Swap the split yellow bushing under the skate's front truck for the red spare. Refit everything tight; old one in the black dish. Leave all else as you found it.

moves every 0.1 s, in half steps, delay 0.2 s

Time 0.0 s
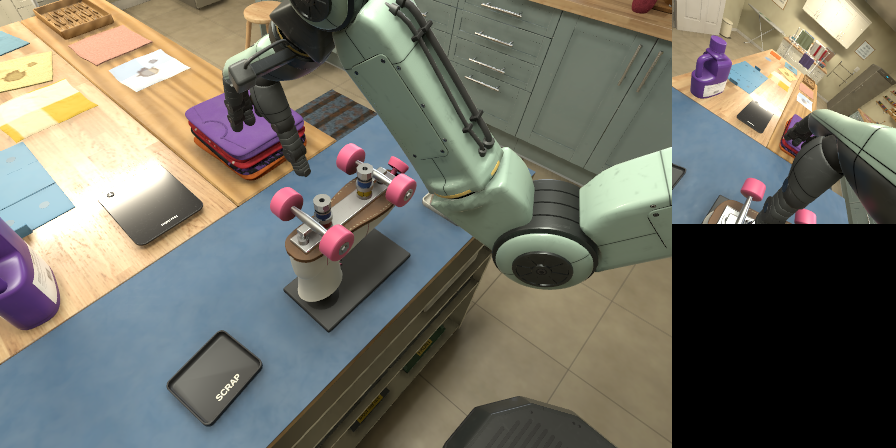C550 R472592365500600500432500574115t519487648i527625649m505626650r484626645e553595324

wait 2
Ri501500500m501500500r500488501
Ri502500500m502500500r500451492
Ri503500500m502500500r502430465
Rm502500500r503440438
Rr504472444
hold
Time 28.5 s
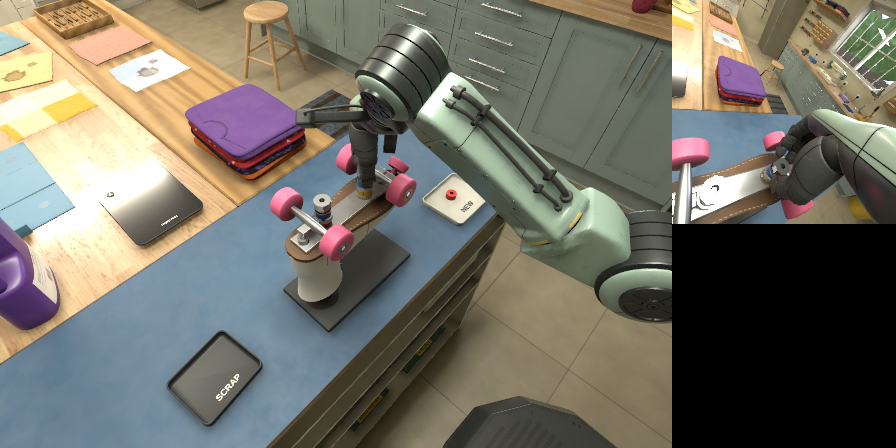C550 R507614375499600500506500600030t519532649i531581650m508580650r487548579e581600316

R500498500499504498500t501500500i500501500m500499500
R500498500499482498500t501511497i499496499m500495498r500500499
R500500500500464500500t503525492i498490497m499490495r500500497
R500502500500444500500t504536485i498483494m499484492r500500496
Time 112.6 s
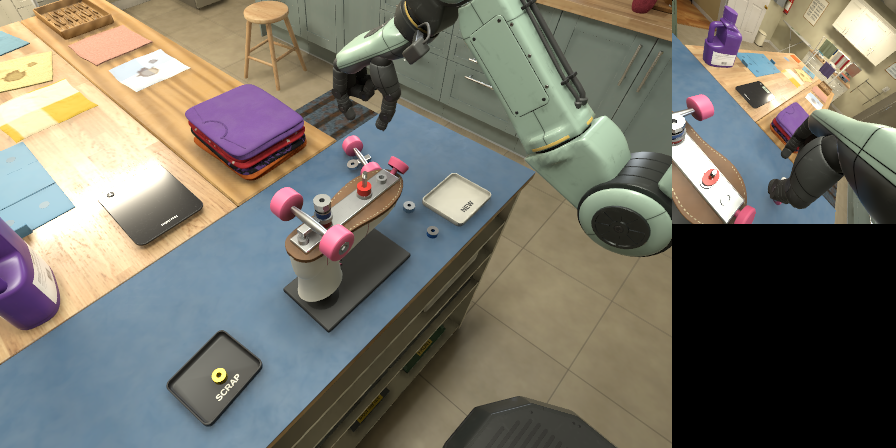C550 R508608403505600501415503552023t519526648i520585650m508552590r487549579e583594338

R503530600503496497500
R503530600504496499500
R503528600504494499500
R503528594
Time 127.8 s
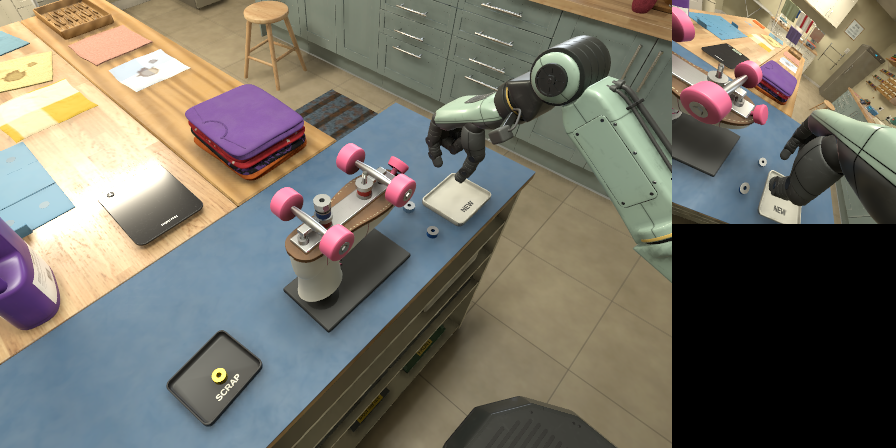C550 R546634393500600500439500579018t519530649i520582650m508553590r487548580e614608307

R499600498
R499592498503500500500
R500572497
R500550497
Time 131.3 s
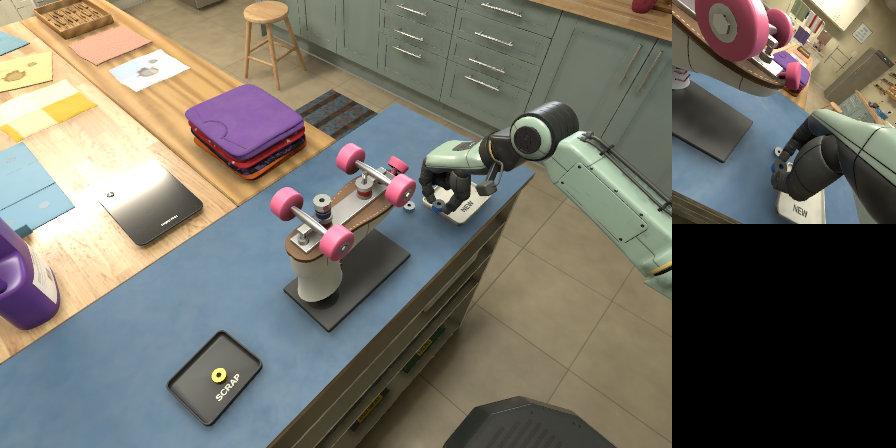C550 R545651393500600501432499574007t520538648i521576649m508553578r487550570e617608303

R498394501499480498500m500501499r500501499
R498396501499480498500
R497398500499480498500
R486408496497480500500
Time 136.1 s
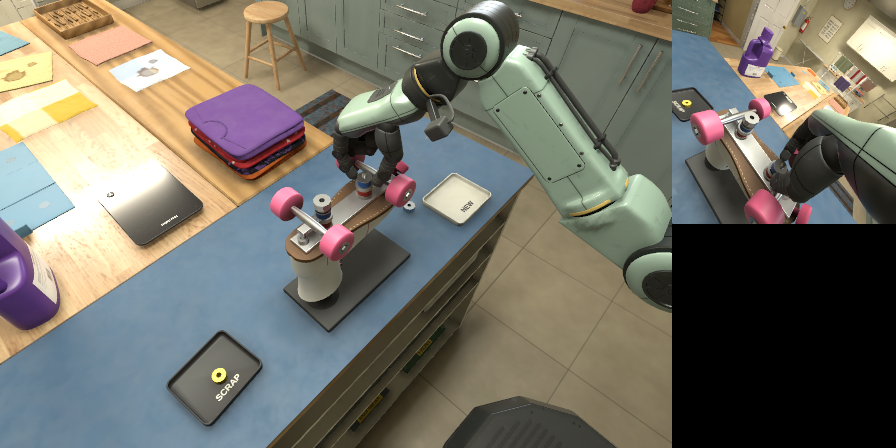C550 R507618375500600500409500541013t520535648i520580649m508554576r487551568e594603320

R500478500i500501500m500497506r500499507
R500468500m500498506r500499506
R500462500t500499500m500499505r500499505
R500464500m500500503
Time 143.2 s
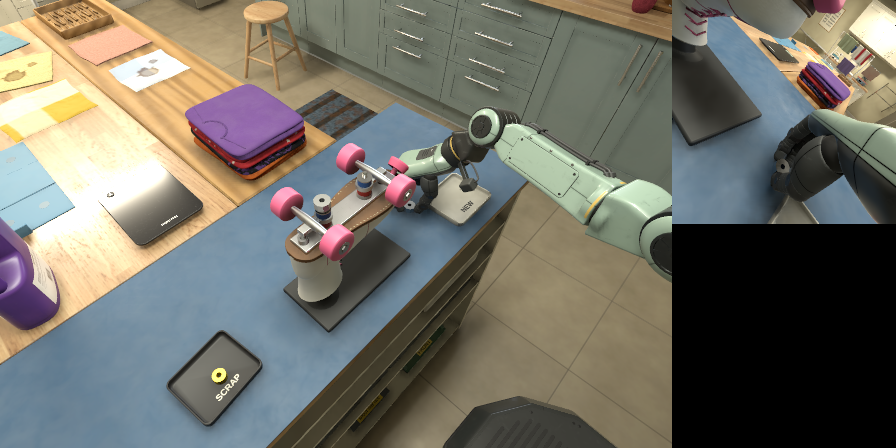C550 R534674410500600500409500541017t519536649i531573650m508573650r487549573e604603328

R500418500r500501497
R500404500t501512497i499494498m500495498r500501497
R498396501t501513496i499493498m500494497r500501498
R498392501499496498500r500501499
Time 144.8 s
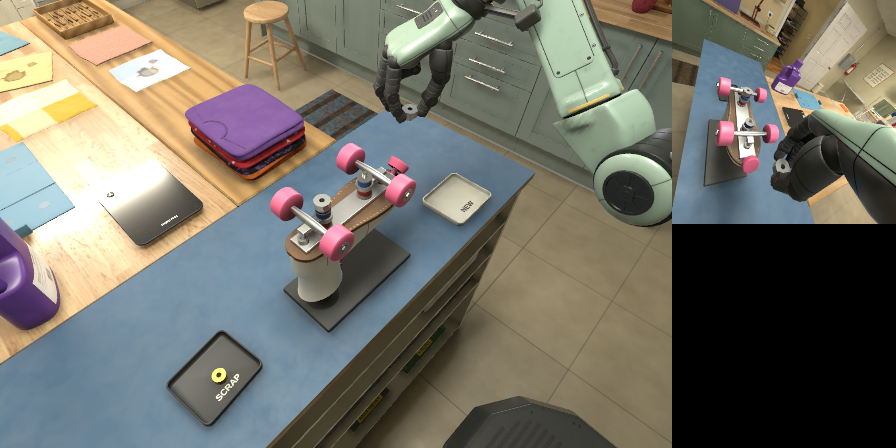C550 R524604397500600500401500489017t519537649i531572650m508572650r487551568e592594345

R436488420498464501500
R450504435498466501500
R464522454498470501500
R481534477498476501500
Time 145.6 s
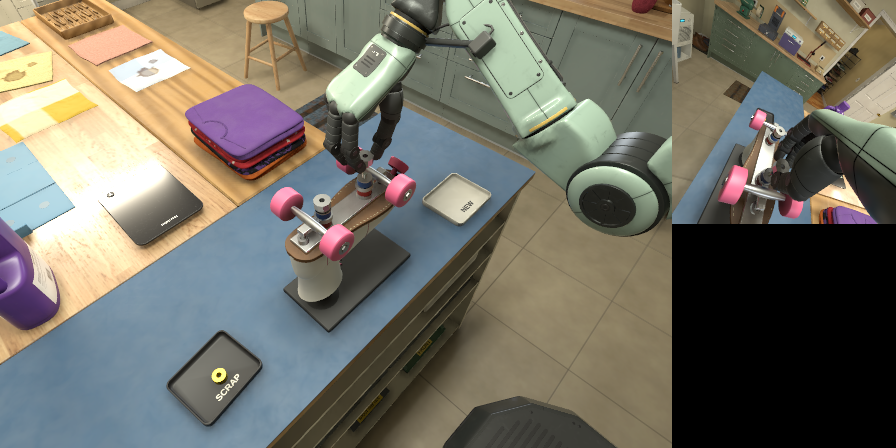C550 R506608375500600500415500448017t519537649i531572650m508572650r487551568e581592340

Rt500513496m500495498
hold
hold
hold
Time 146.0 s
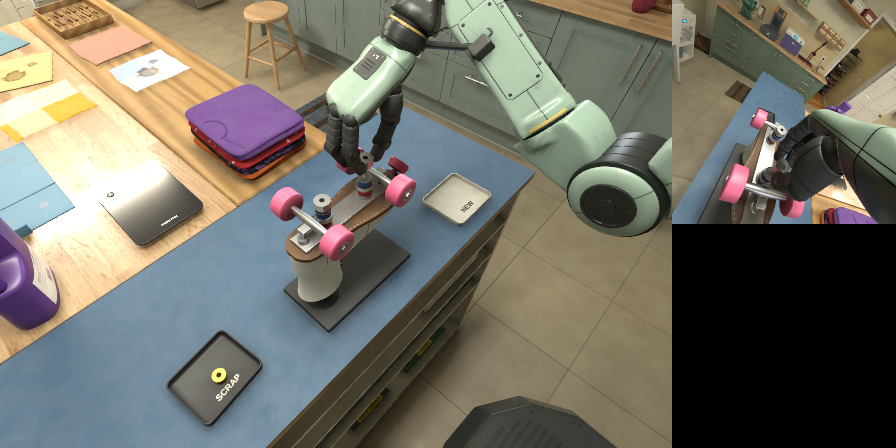C550 R506609375500600500415500448017t519537648i531573650m508573650r487551568e581592340

R500502500
R500506500
R500510500
R500512500
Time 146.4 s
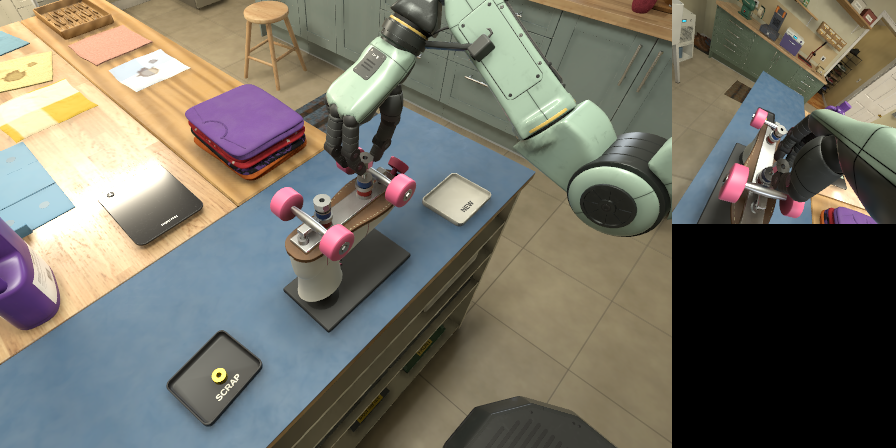C550 R506609375500600500415500448017t519537648i531573650m508573650r487551568e581592340

R500512500
R500510500
R500510500
R500510500
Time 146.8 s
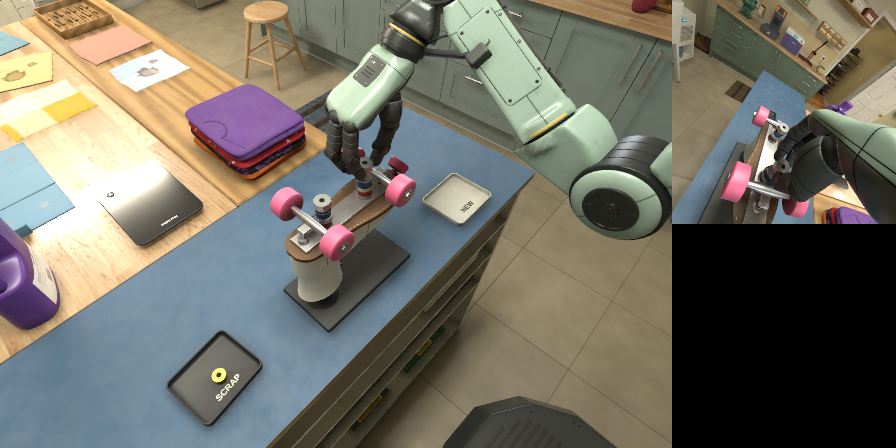C550 R506612375500600500415500448017t519537648i531573650m508573650r487551568e582593339

R500508500
hold
hold
R499500498500506500500
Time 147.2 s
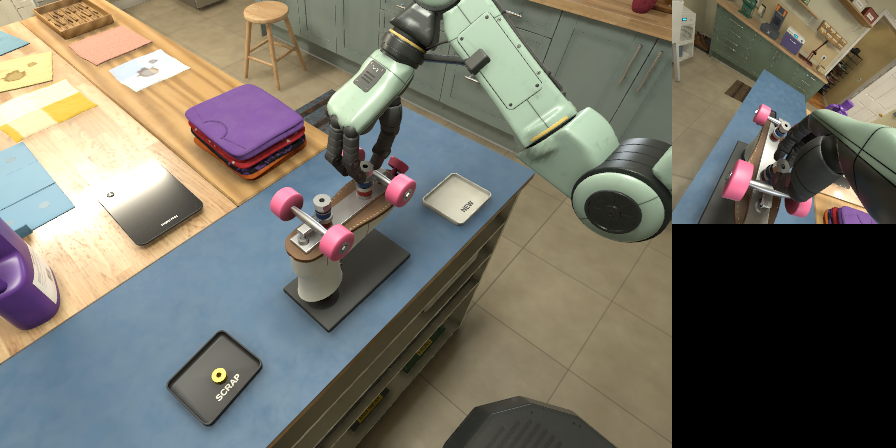C550 R506613375500600500415500448017t519537648i531572650m508573650r487551568e583593339

R500500500500514500500
R500502500500524500500
R500502500500534500500
R498500501500552500500
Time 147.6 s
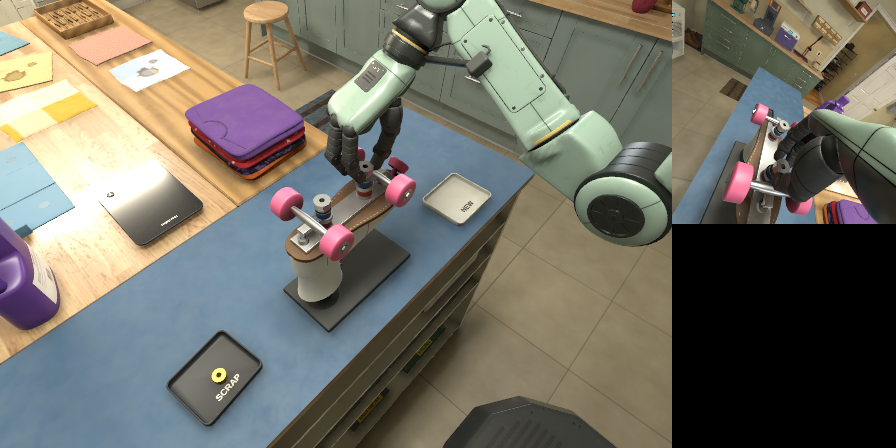C550 R506613375500600500411500454017t518537648i531572650m508573650r487551568e583594338

R498502501500568500500
R498502501501572502500t503513497
R500502500501574502500
R498502501502574499500
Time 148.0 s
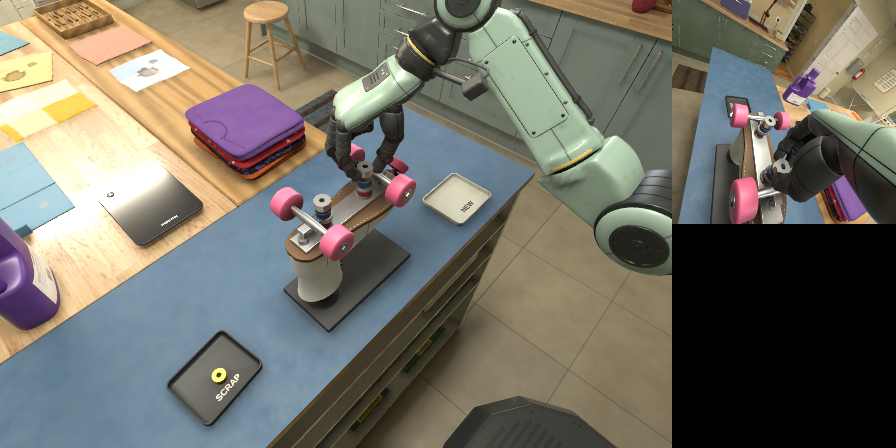C550 R506613375500600500400500503017t518537648i531572650m508573650r487551568e590600328

R498502501502572499500
R500500500500572500500
R500502500500574500500
R498502501502574499500
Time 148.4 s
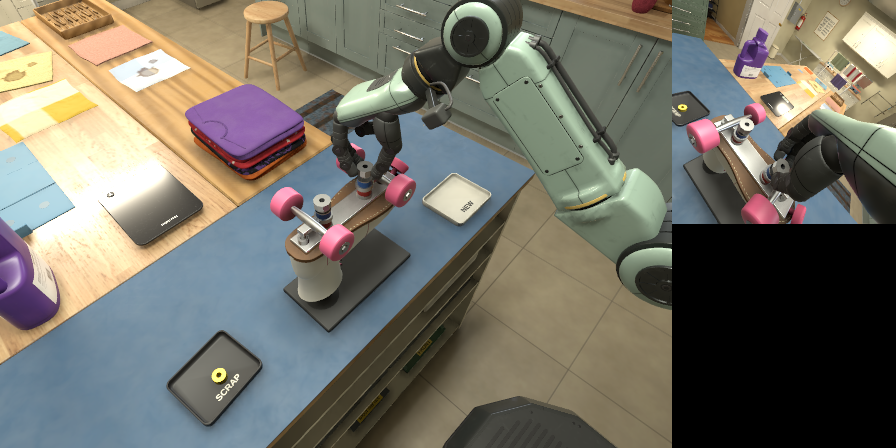C550 R506613375500600499417500556017t519537649i531572650m508573650r487551568e592603320

R500500500502574499500
R500502503502574499500
R500502503500574500500
R501500502500574500500
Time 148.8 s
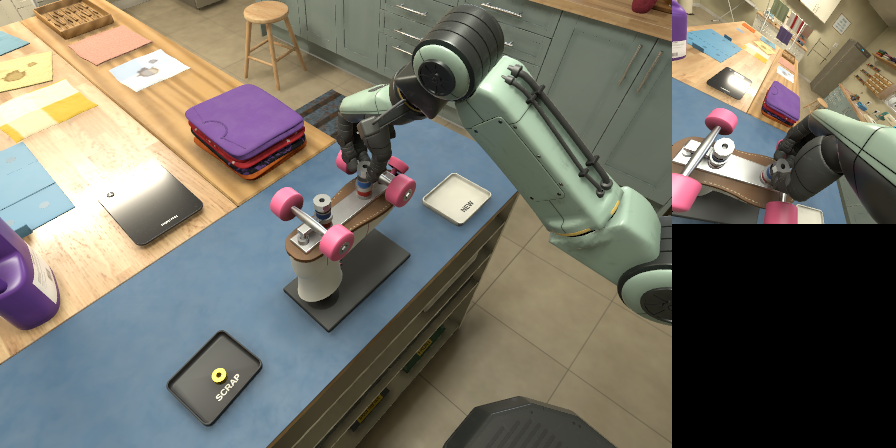C550 R506613375500600500461500592017t519537649i531572650m508572650r487551568e587602316

R501502502500570497500t501510497i499495498m500497499
R501500502500558497500t500503499i500498499m500499499
R501500502499540498500t500499500i500501500m500501500
R501500502500520500500
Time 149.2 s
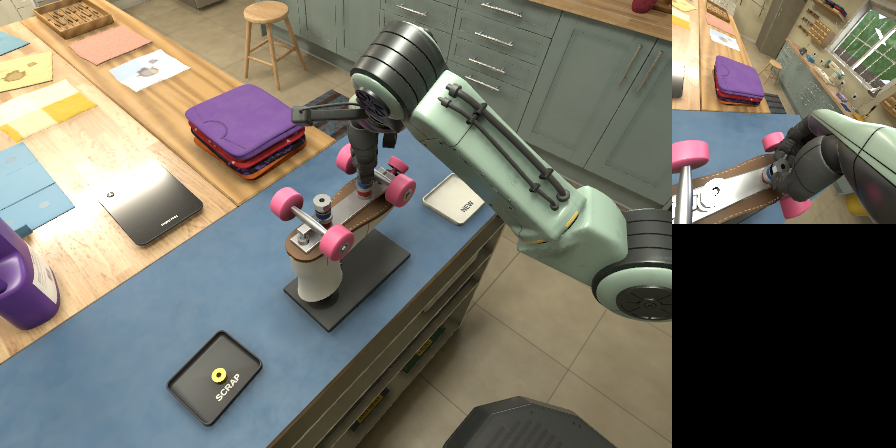C550 R506613375500600500512500599017t519536649i531572650m508573650r487551568e577598316

R501500502500506500500i500501500m500501500
Rt501500500i500501500m500501500
R500500500t500498500i500503500m500503500
Rt500494500i499509500m500507500r500499503
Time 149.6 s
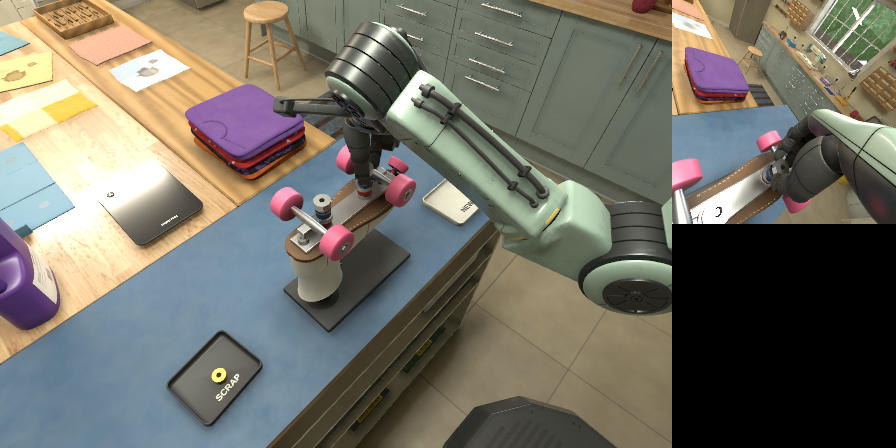C550 R506613375500600500521500598021t519534649i531574650m508574650r487551568e575597317

Rt500493500m500507500r500498507
Rt501497500i500505500r500497508
Rt501501500r500498508
Ri500499500
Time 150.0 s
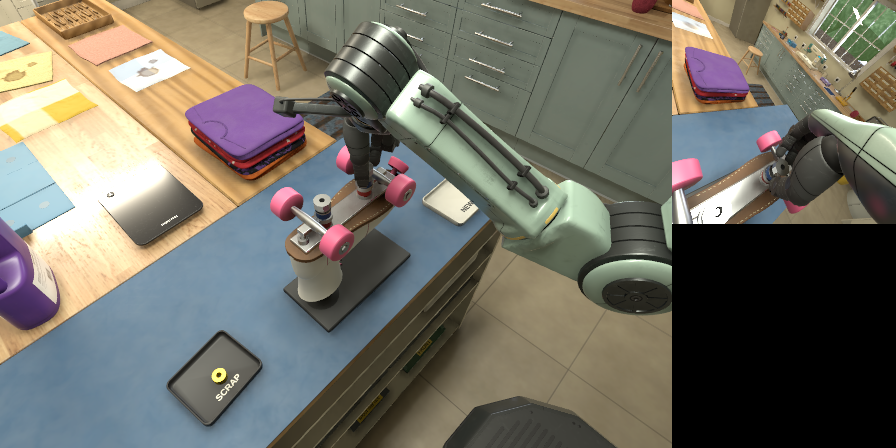C550 R506613375500600500521500598035t519528649i531582650m508581650r487549574e575597317

R499502498500498500500r500500503
R499502498500484500500t500501500
R500500500500464500500r500500501
R503500500500444500500
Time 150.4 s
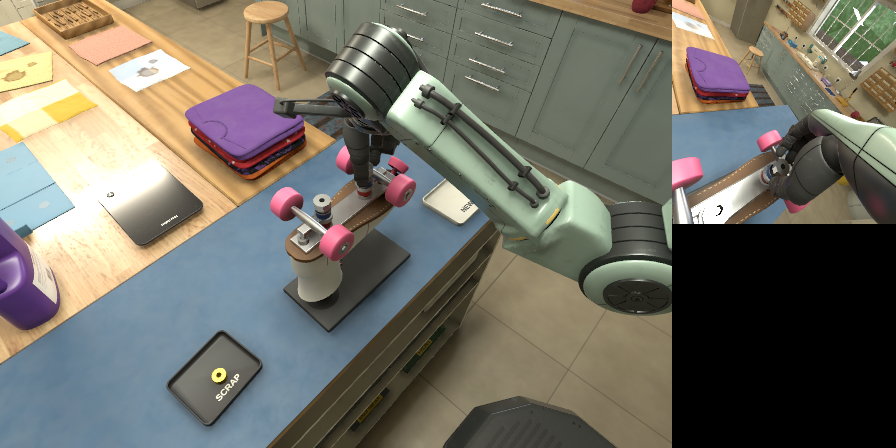C550 R506614375500600500516500599032t520530649i531582650m508582650r487548579e576597317

R503500500500428500500
R502500499500420500500
R500500500498420501500
R501500502498422501500
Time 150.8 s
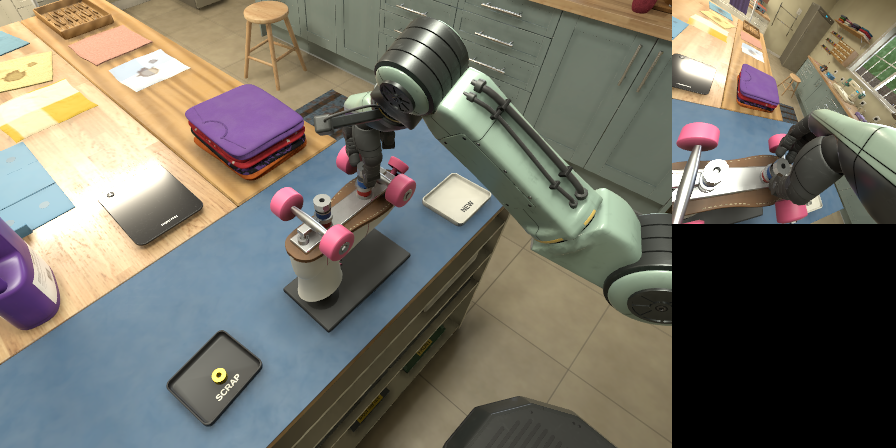C550 R506613375501600500465500594032t520531649i531581650m508582650r487548580e586602316

R501500502500424503500
R500500500500424503500
R500500500500424500500
R500500500500422500500
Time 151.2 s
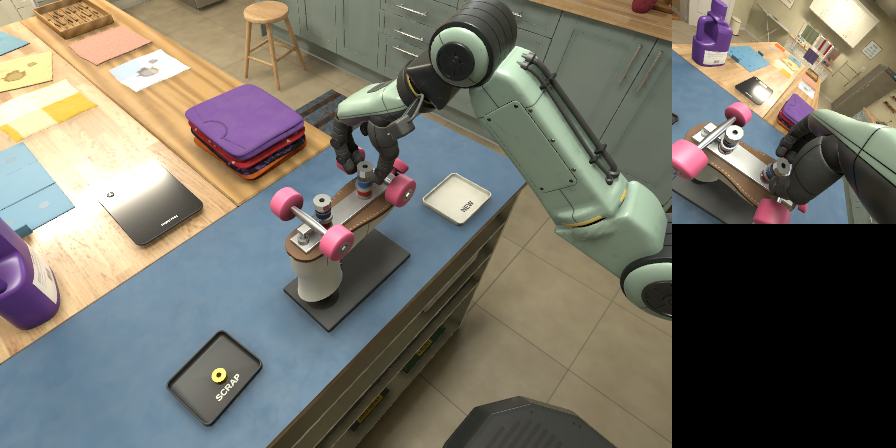C550 R506614375500600500418500558032t520531649i531581650m508582650r487548580e592603319

R498500501498420501500
R500500503498420501500
R500498503497420500500
R501498502497420500500
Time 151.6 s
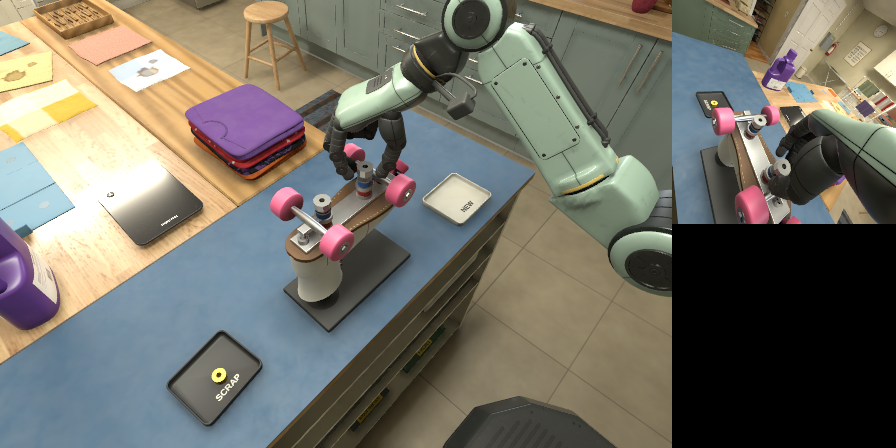C550 R506614375500600501400500508032t520531649i531581650m508582650r487548580e591601325

R501500502497422500500t500502500i500499500m500499500
R500500500497434500500t500505500i500495500m500496500
R500498500499450498500t500505500i500495500
R500498500500472500500t500505500i500494500m500495500
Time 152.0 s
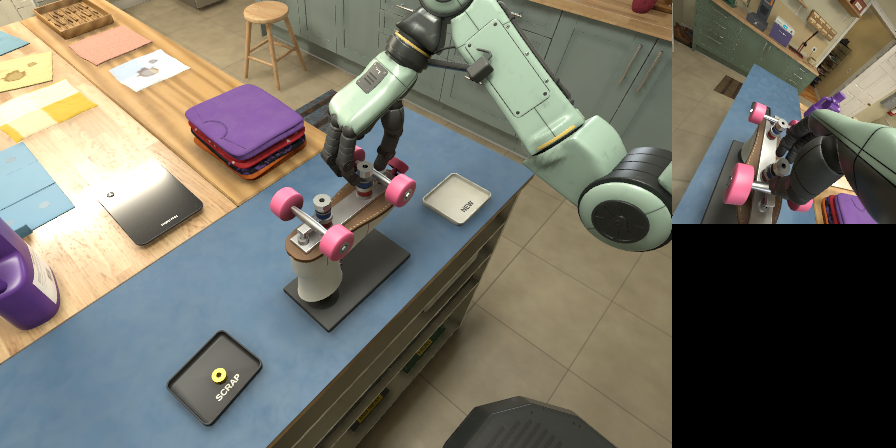C550 R506614375500600500416500446029t520532649i531580650m508580650r487548580e583593339

Rt500501500i500499500m500499500
R500500500500514500500t500509498i499496499m500497499r500500499
R500500500499532498500t502521493i499491497m500492497r500500497
R502500499500552500500t503531488i498486495m499487494r500500496
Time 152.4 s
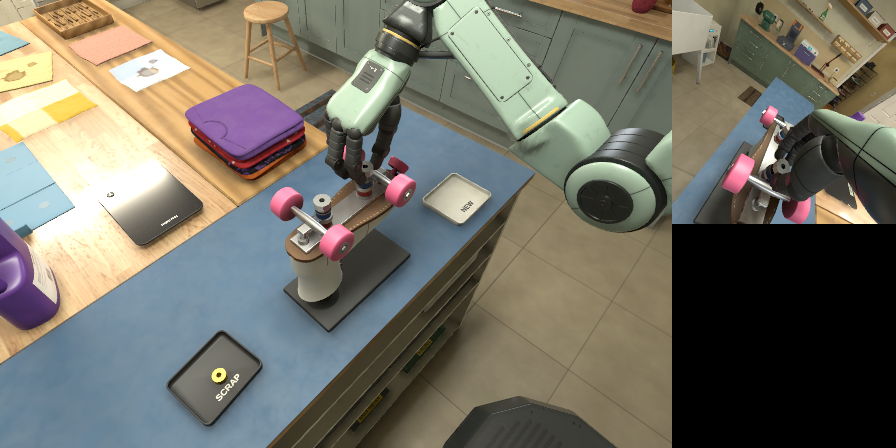C550 R506613375500600500420500440021t520536649i531575650m508576649r487548579e581592340

R499500498500570500500t504528489i498486495m499489495
R499500498500580500500i498485495m499489496r500500497
R499498498501582502500t504526490r500500497
R496498498503580500500t503525491i497486495m500491496r500500497
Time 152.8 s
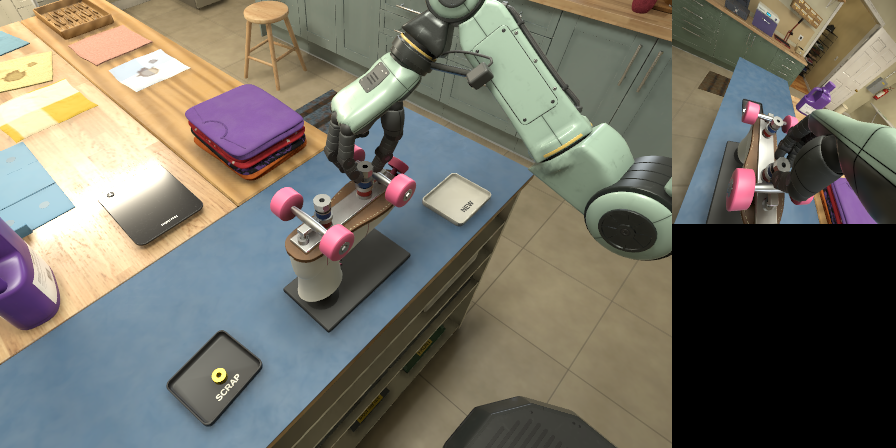C550 R507614375500600499401500485015t519540648i531574649m507573648r487548575e588598332

R497500500502580499500t503522492i497488496m500492496r500501497
R497500500500580500500t503519494i498491497m500494498r500501497
R497498500501578502500t503516496i498492498m500495499r500501497
R498498501503576500500t502514496m501496499r500501497
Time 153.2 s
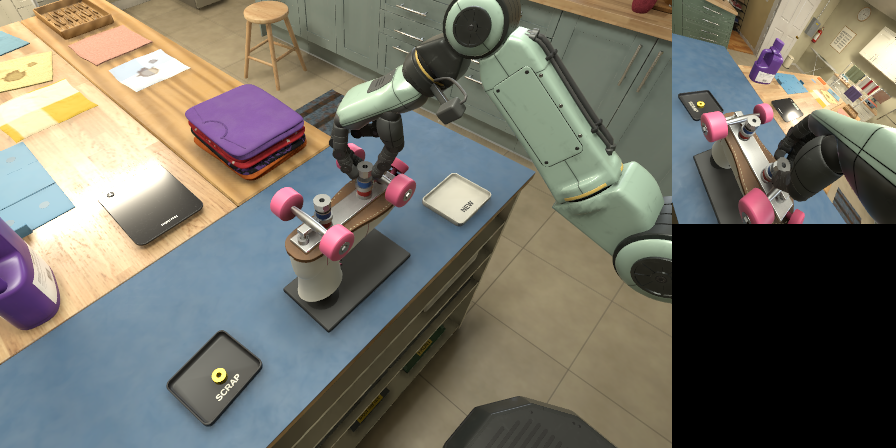C550 R507614375501600499407501537015t519539648i531574649m507573648r487549572e592602323

R498500501502576499500t502513496i498493498
R498500501502578499500t502510497i499494498m500498499r500501498
R498500501502580499500t501508498i499495499m500499500r500502499
R498500501500580500500
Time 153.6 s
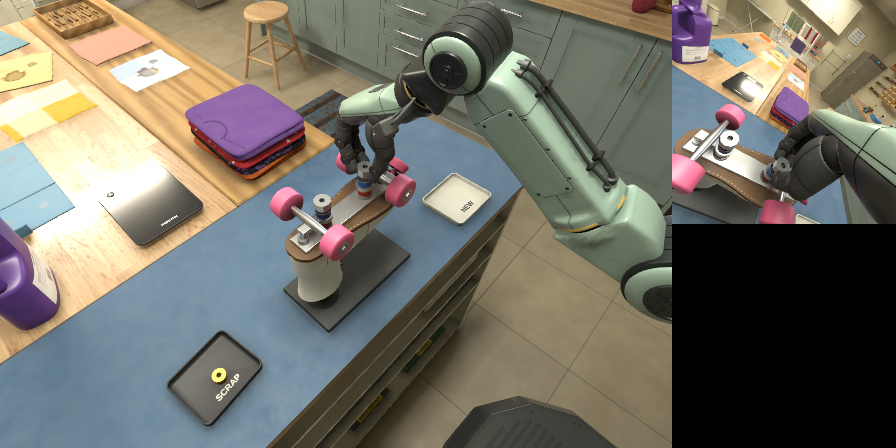C550 R506614374500600500450500587017t520538648i531574650m508573649r487550568e589602316

R498500501500580500500t502510497i499495498m500498499
R500500503502570499500t501505499i499497499m500499499
R500500503500554497500t501500500i500501500m500500499r500499500
R501498502500532497500m500501500
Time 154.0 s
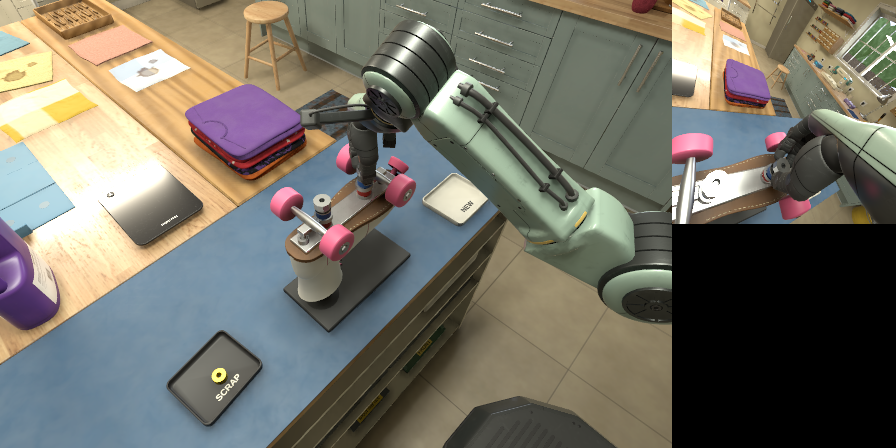C550 R506614374499600500506500600017t519537648i531574650m508573649r487552568e579599316

R501500502499512498500t501500500i500501500m500501500
R500500500500492500500t501500500i500501500m500501501
R500500500500474500500t500499500i500502500m500502501
R500502500500452500500t500495499i500506500m500506500r500499501
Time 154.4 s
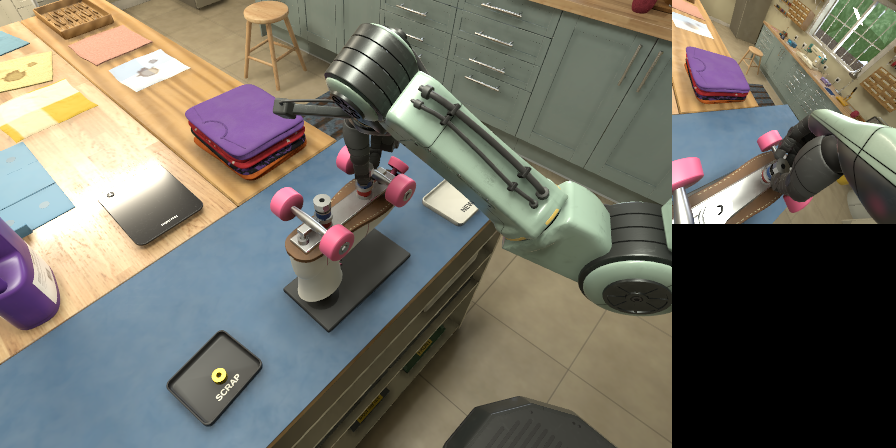C550 R506613375500600500518500598021t519535649i531575650m508575649r487551568e576597317

R501500502500432500500t500494499m500506500r500498506
R503500500500422500500t500496500r500499506
R503500500500420500500r500500508
R500500500500420500500r500499506
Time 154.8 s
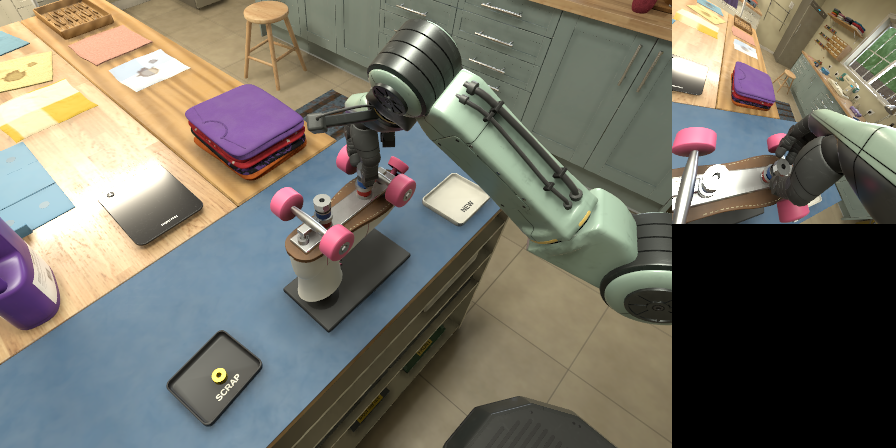C550 R506614375501600500471500596032t519530648i531581650m508581649r487549572e585601316

R500500500498422501500t500501500r500499505
R500500500498424501500
R500498500500424503500
R500500500498422501500r500500501
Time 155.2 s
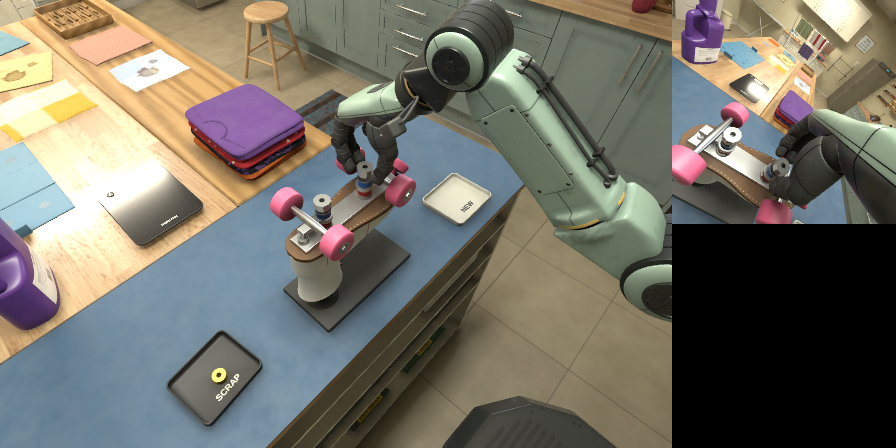C550 R506614375501600500422501563032t519530649i531581650m508581649r487548579e592603319

R501500502498422501500
R500500503498420501500
R498500501498420501500
R500500500497420500500
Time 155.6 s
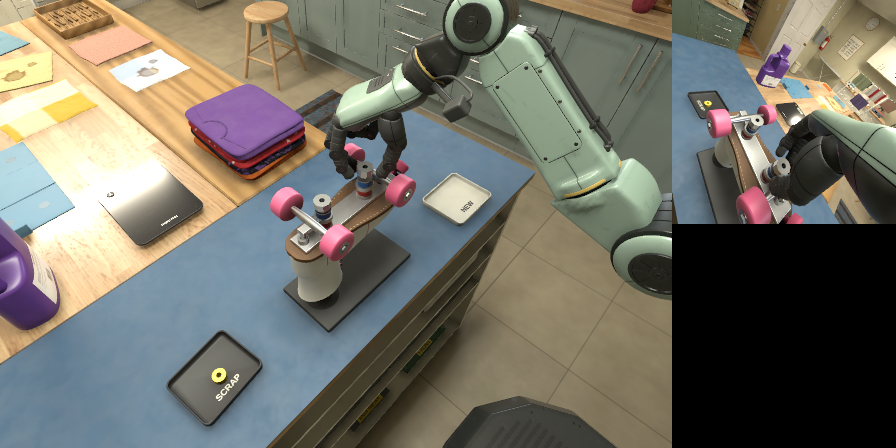C550 R506614375500600501400500507032t519530649i531581650m508581649r487548580e591600327

R500498500499420498500
R500498500500426500500t500503500i500497500m500498501
R500498500498442501500t500505500i500495500m500496501
R501498502497464500500i500495500
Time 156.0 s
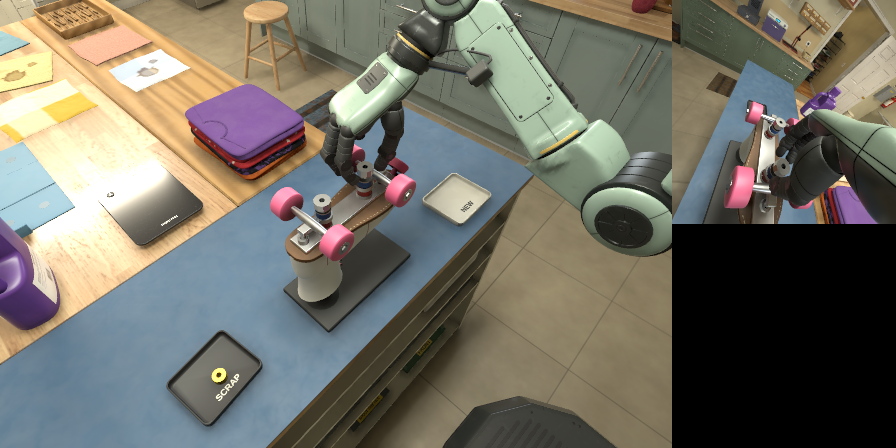C550 R506614375500600501413500450031t519531649i531581650m508581650r487548580e583594338

R501498502499484498500t500504500i500495500m500495500
R502500499t500501500i500499500m500499500
Rt501511497i499494498m500494497r500500499
Rt503524492i498488496m500488495r500500496
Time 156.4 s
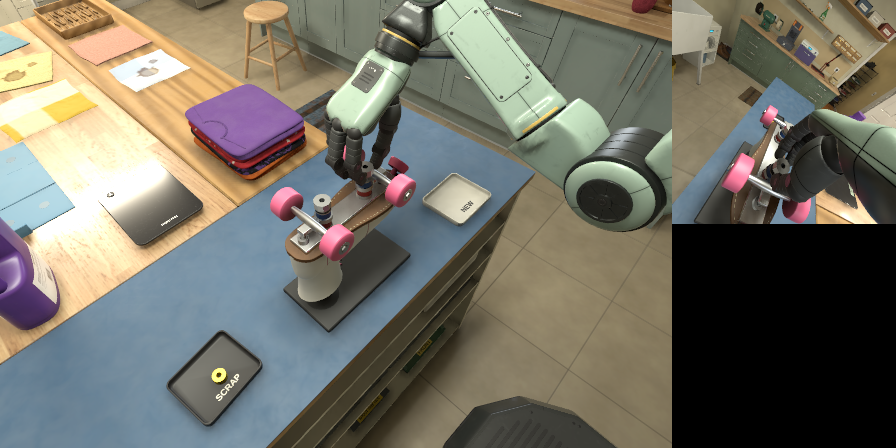C550 R506614375500600500423500436021t519535649i531576650m508576650r487548580e580591341

R500500500500508500500t502520494i499491497m500490496
R500498500500524500500t502522493i499490497m500490496r500500496
R499498498500544500500r500500497
R499500498500564500500t502520493i498491497m499491496r500500497
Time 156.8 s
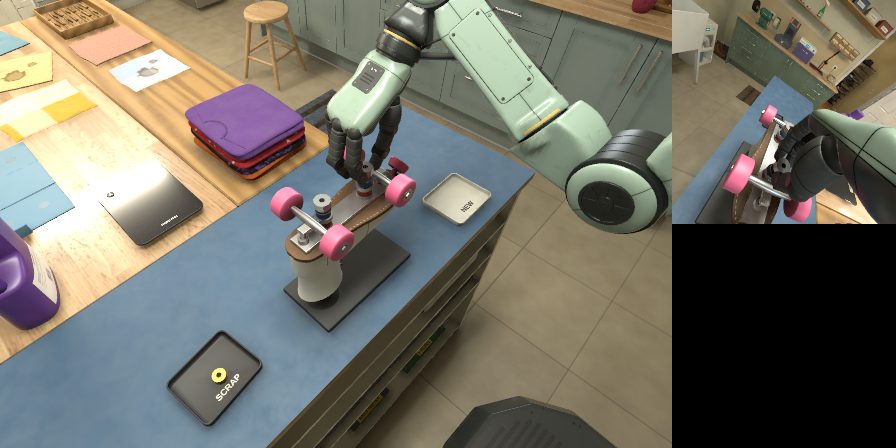C550 R506614375500600500418500443016t520538648i531573649m508574649r487548576e582592340

R499500498500576500500t502519494i498492498m499492497r500500497
R499500498501580502500r500501497
R499500498501580502500t503520493i498491497r500501497
R498500501502580499500t503519494r500501497
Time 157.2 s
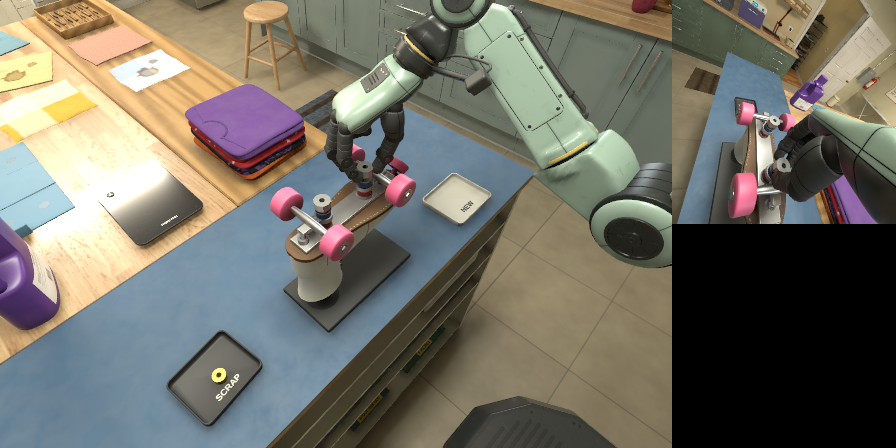C550 R507614375500600499400500494016t519538648i531573650m507573649r487549572e589599330

R498500501502580499500t502517494i498493497m500493497r500501497
R498500501503576500500t502516495m500494497r500501498
R498500501501576502500t501515496m500495498r500502499
R498498501500576500500t502517495i499492498m500494498r500502499
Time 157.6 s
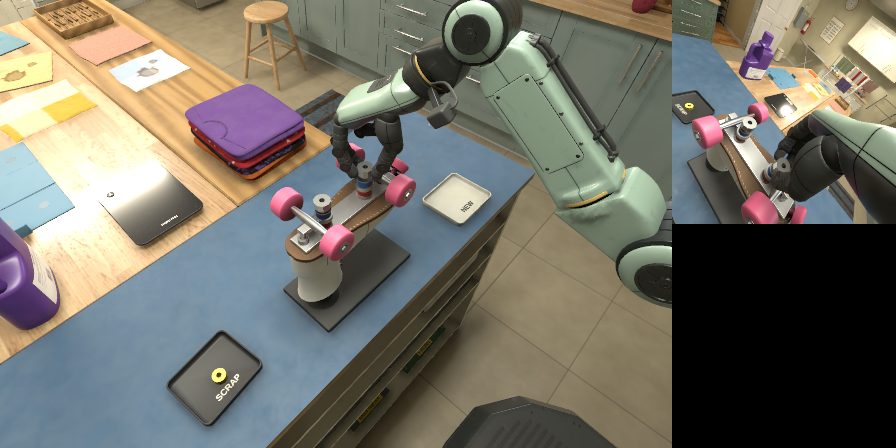C550 R506614374500600500415500552016t520538648i531573649m507573649r487550568e593603320

R498498501502576499500t502520493i499491497m500492497
R498500501502578499500t502519494
R498500501500578500500i498491497
R500500503499580498500
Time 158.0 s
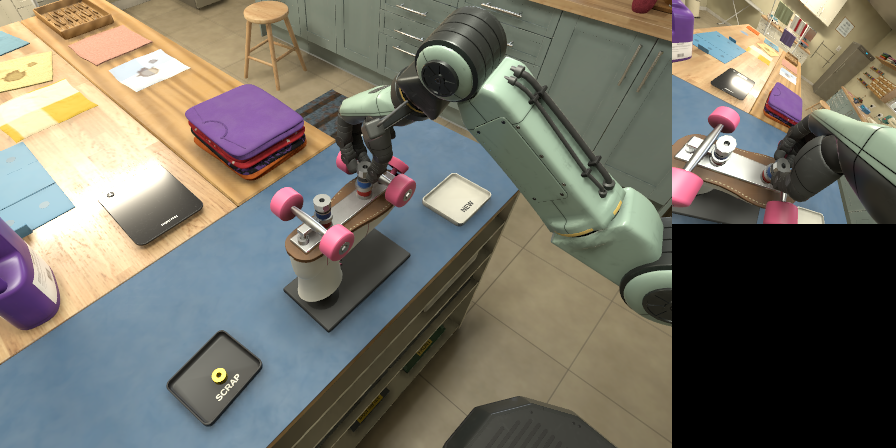C550 R506614374499600500459500591016t519538648i531573649m508573649r487552567e588602316

R500498503500576497500t501512497i499494499m500495499
R500498503500560497500t500503500i500499500m500499500
R501498502499540498500t500500499i500501500m500501500
R501500502499520498500t501500499
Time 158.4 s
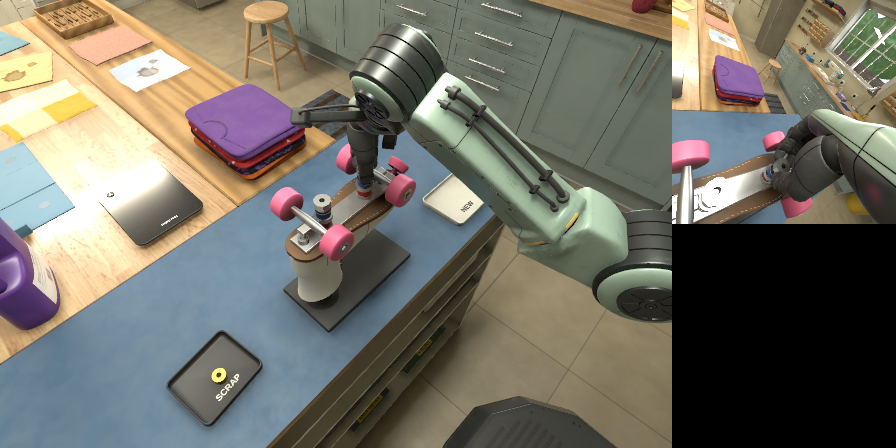C550 R506614375499600501513499599017t519537648i531573650m508574650r487552567e577598316

R501502502499500498500t501500499i500501499m500501499
R502500499499480498500i500501500m500502500
R502500499500460500500t501498500i500504500m500504500
R500502500500440500500t501496500i500506500m500506500r500498504
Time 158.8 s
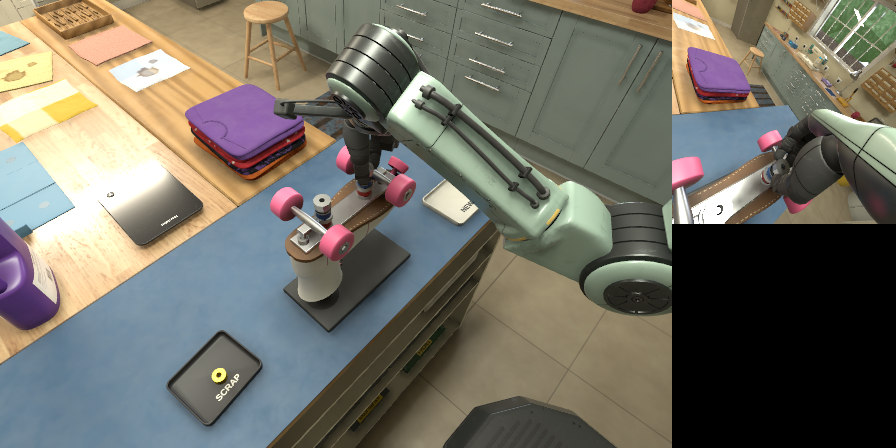C550 R506614375500600500515500599021t519535648i531574649m508575649r487552567e576597317

R501500502500426500500t500495500i500506500m500505500r500497508
R503500500500420500500t500497501i500504501r500497508
R502500499498420501500r500499507
R500500500498422501500r500499505
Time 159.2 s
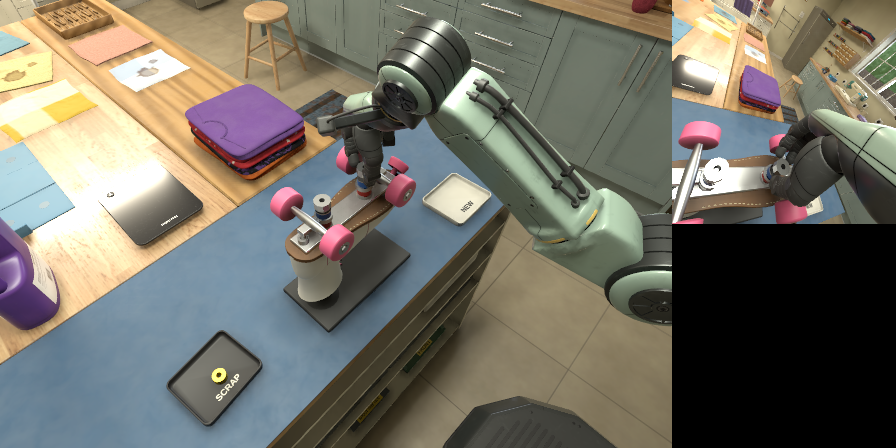C550 R506614375501600500462500593031t519530648i531581649m508581649r487549574e587602316

R500500500500422500500m501501501
R500500500498422501500
R500500500498424501500r500500501
R500500500498422501500
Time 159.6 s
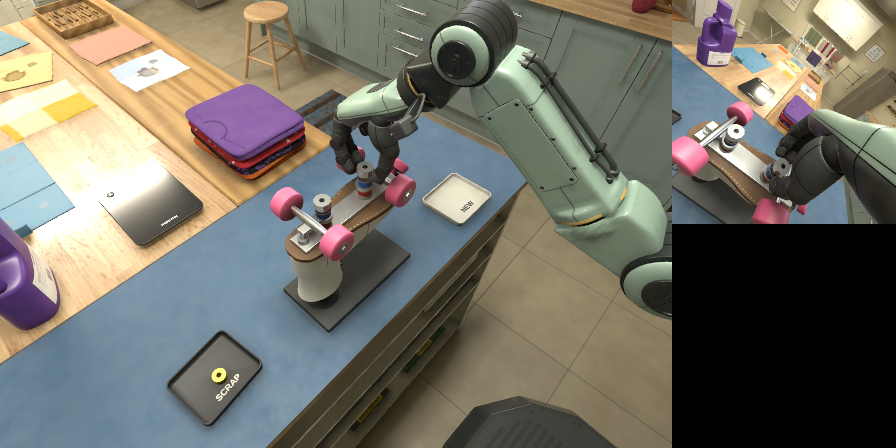C550 R506614375501600500417501555033t519530649i531582650m508582650r487548579e592603320

R501500502498420501500
R500500503498420501500
R498500501498420501500
R500500500497420500500
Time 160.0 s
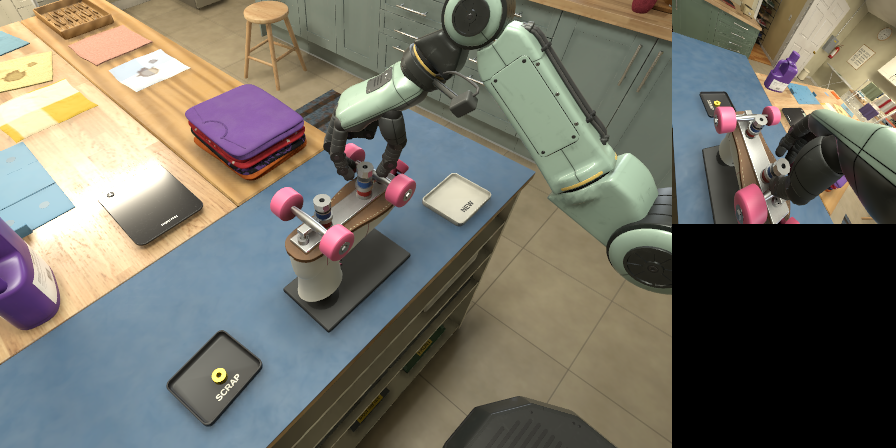C550 R506614375500600501400500498033t519530649i531582650m509582650r487548580e590600329

R500500500499422498500t500503500i500497500m500497500
R500498500499436498500t500506500i500494500m500494500
R500498500497456500500t500506500
R500500500498478501500t500505500i500495500m500495500
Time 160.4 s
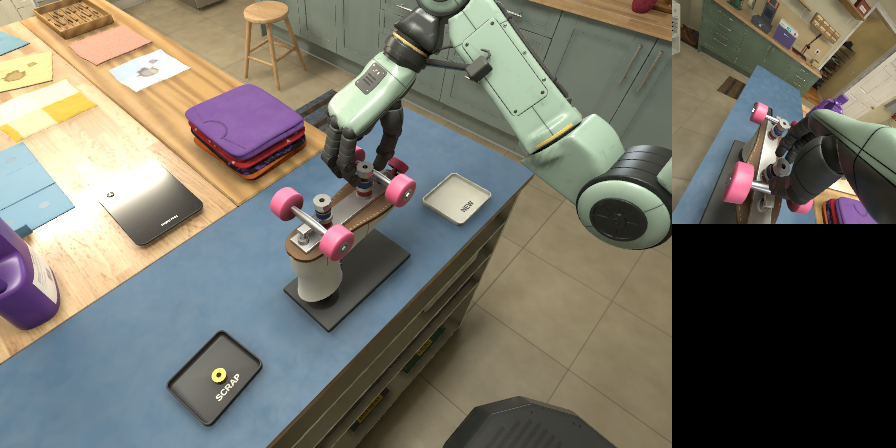C550 R506614375500600501417500444027t519533649i531579650m509579650r487548580e582593339

R502500499500496500500t501511497i499494498m499495498r500500499
R502500499499516498500t502523492i498489496m499490495r500500496
R500500500499536498500t502516495i498493498m499493497
R499498498500556500500t502517495i499493498r500500496
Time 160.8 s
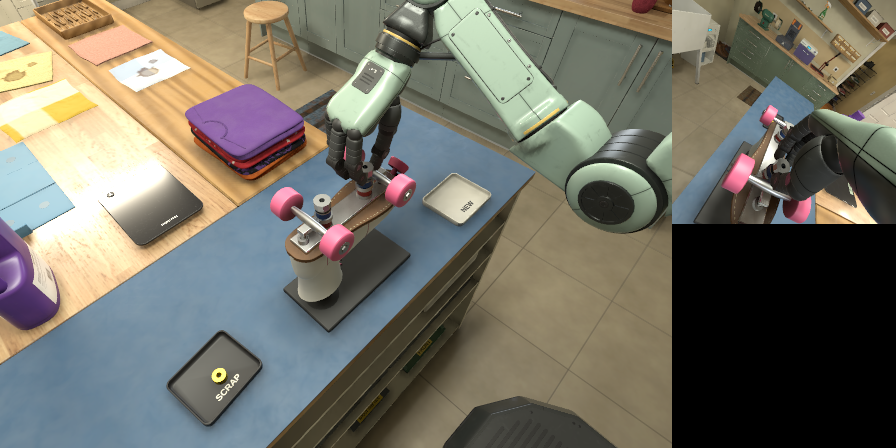C550 R506614375500600500420500440017t519538648i531573649m508574649r487548578e581592340

R499498498501572502500t503521493i498490497m500492497r500500497
R499498498501580502500t502520493i498491497r500500497
R499498498500580500500t502520494i498490497m500491497r500500497
R497498500502580499500t502518494m500492497r500501497
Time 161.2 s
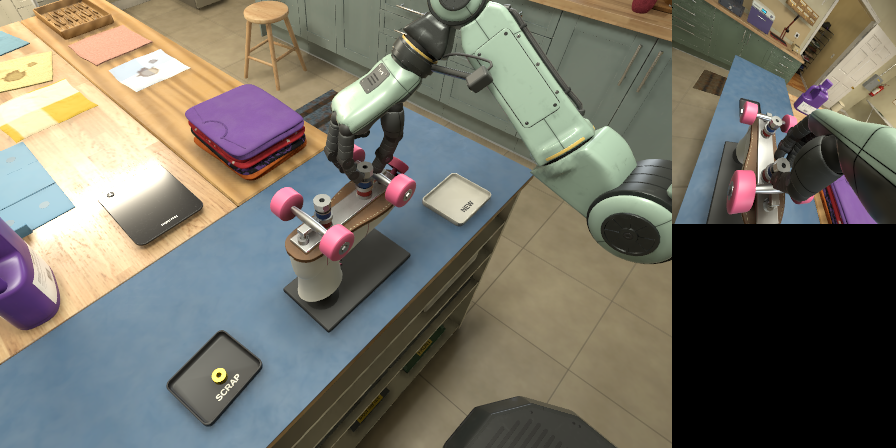C550 R507614375500600500401500488016t519538648i531574650m508574649r487548574e589599331

R497498500502580499500t502517495i499491497r500501497
R500498500501580502500t502515496i499493498m500494498r500501497
R500498500503578500500t502512497i499495499m500496499r500501497
R500498500502576499500t502511497r500501498
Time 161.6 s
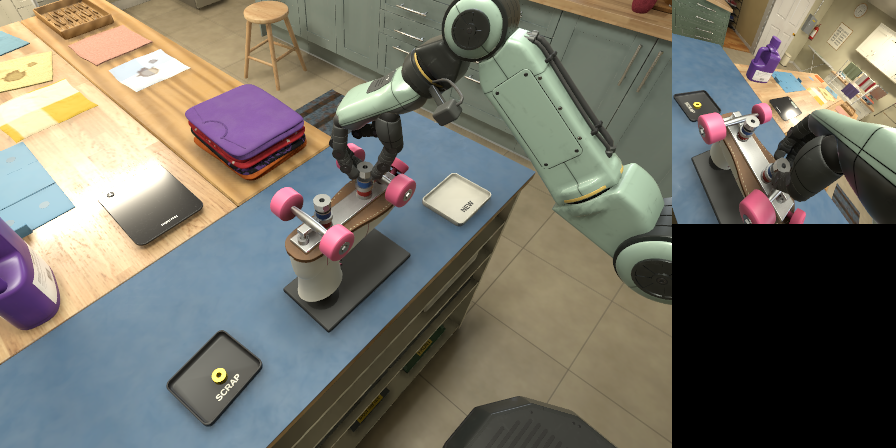C550 R506614375500600499412500547016t519538648i531573650m508573649r487549570e593603321

R498500501502576499500t501508498i499496499m500497499r500502499
R498500501502578499500t501506499i499497499m500498499r500502499
R500500500500578500500t501505499i499498499m500499499r500501500
R500500500500580500500t501504499r500499502
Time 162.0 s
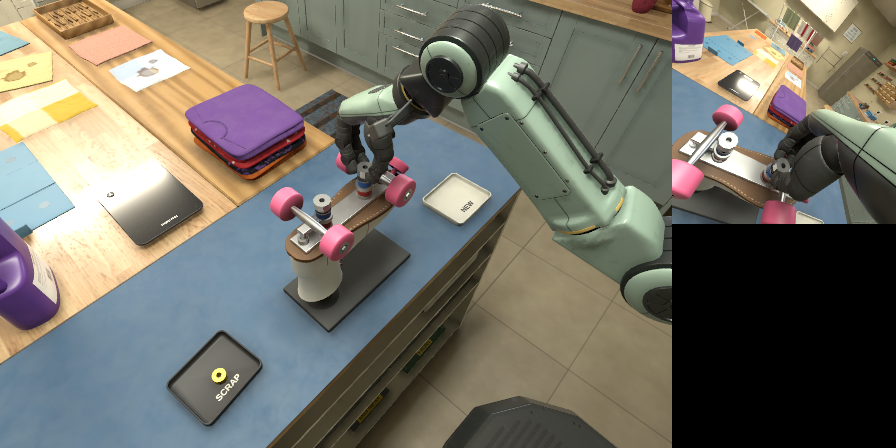C550 R506614375500600500454500589017t519537649i531573650m508574650r487551568e589602316

R498498501500578497500t501503499i500499500m500499500
R500498500500566497500t500501500i500499500m500499500r500500501
R500500500500548500500t500501500i500499500m500500501r500501498
R501500502500528500500t500499500i500501500m500501500r500501498
